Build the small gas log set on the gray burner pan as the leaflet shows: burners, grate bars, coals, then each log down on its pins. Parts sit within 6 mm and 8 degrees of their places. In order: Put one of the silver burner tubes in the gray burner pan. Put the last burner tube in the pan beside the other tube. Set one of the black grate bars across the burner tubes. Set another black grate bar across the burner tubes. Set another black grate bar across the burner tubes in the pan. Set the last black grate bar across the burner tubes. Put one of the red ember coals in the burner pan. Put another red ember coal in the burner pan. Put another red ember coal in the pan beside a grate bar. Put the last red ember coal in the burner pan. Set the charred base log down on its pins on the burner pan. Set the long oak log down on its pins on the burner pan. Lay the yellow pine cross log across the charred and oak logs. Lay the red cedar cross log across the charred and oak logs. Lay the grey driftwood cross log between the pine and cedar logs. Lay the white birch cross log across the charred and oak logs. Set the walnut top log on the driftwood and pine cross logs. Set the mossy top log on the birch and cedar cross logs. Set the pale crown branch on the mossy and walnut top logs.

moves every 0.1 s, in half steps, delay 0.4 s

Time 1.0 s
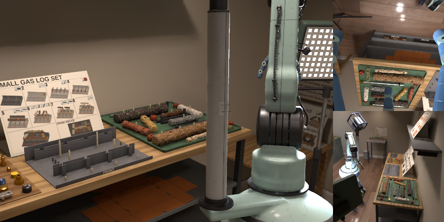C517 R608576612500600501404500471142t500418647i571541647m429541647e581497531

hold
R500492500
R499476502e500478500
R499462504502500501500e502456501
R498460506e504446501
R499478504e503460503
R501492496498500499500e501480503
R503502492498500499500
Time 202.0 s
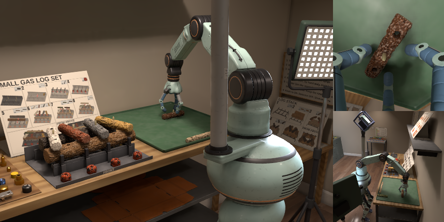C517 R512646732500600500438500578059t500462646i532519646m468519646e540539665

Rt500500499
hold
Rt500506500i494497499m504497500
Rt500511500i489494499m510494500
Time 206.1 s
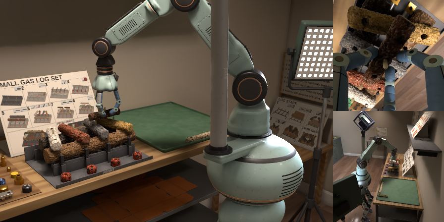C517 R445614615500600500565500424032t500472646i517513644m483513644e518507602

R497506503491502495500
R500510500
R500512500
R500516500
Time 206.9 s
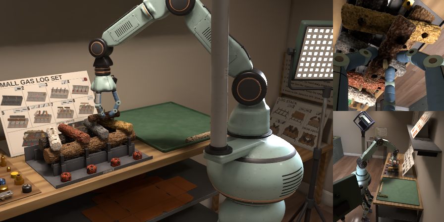C517 R444617615505599491564490424032t500472646i517513644m483513644e514510605

hold
Rt500505499i498497500m501498500
Rt500500501i500500501m501500500
Rt500498500i502501500m498501500
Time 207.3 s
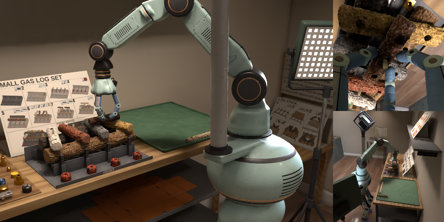C517 R444619615505599491564490424031t500472646i517513644m483513644e513511605

Rt500496500i504502500m496502500
Rt500492499i511504501m489505501
Rt500491499i514505502m486505502
Rt500496500i511503502m489503502
hold
R500498500
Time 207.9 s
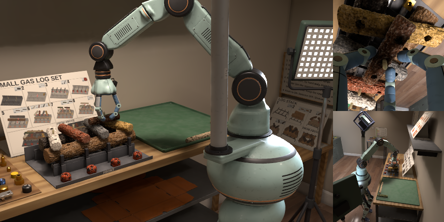C517 R444620615505599491564490424037t500468647i519515644m481515644e513511605

R500496500
R500488500
R500476500
R512462508500504500500
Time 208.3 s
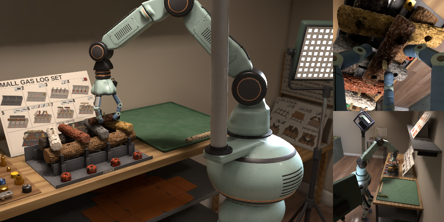C517 R444620615505599491564490424057t500463647i531518646m469518646e513511605

R532452521501512499500
R560456538503522497500
R588470555503530497500
R602486566504536498500
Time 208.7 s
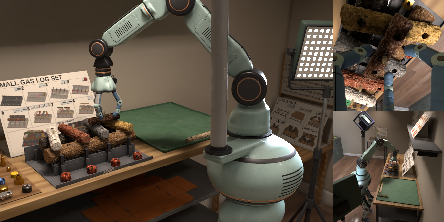C517 R444616615505599491564490424057t500463647i531518646m469518646e514510605

R607498570504538498500
R608506568504538496500
R607512567504540496500
R605516568504540498500
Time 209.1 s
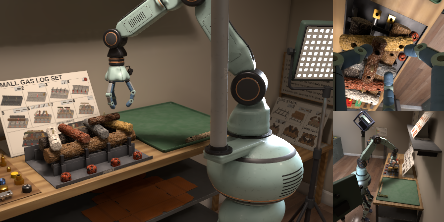C517 R456608623504600492552491415057t500463647i531518646m469518646e525502607

R607520570504538498500
R607522570506538497500
R604524567506538497500
R604526567504538498500
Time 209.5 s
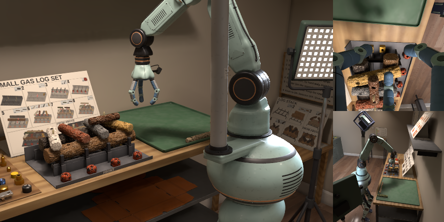C517 R482610639503600493521493403057t500463647i531518646m469518646e540495610

R604528567504538498500
R605530568504538498500
R604532567503538497500
R602534569503538497500
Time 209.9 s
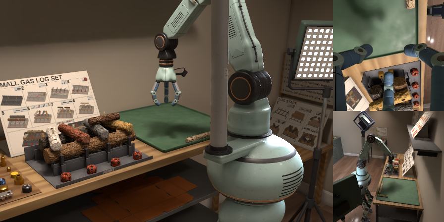C517 R505614654502600495493495400057t500463647i531518646m469518646e549493613

R600536566504536498500
R601540567504536498500
R600542566504536498500
R598544565504536498500
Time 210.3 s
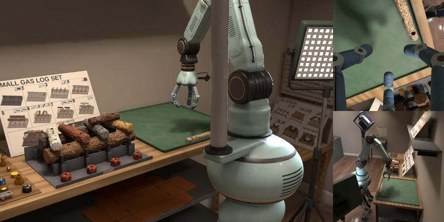C517 R528621669501600496464497407057t500463647i531518646m469518646e555493619

R592548562504534498500
R581548554504530498500
R566546546504524498500
R543540530501516499500
